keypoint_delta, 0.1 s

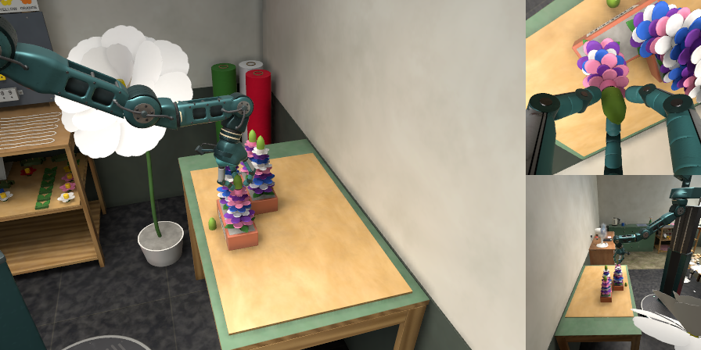R -84 737 1088, 14 98 15, 67 -21 72, 33, tips 0 -25 152, 21 12 152, -21 12 152. Base. Camera 1731, -1 55 84, 100 1 0

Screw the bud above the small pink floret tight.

R511501495499501496457499528t500501500i500500500m500500500 B500500500
